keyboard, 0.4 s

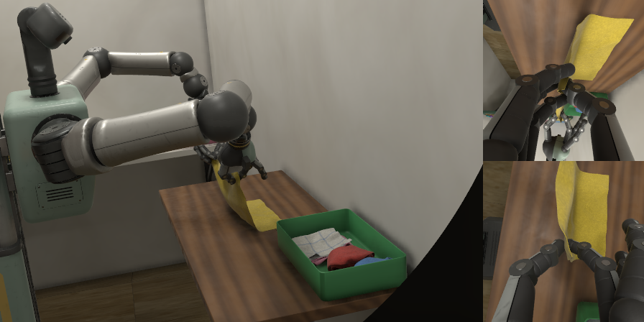R -68 528 1686, -15 82 56, 90 -12 41, 0, tips 0 -6 146, 23 78 145, 0 8 148, -23 78 145. L -137 524 1902, 15 86 -48, 95 0 30, 0, tips 0 4 146, 23 4 145, 0 -12 148, -23 2 145. Base. Camera 686, -3 27 96, 100 9 0

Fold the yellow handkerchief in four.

R> a5 f10 s1 L> a5 f11 s2
